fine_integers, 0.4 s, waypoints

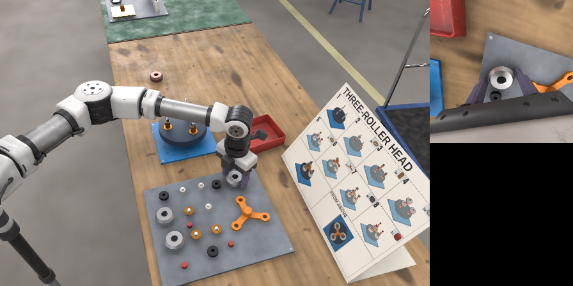R 780 262 19, 1 0 -100, 71 -70 0, 61. Base. Camera 706 -386 842, 2 69 -72, 100 -2 1
78021,26195,1850,-28997,-12063,-100,6084,0,0,0

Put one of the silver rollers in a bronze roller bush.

78030,26182,1572,-28974,-12074,-55,3984,0,-43,-1
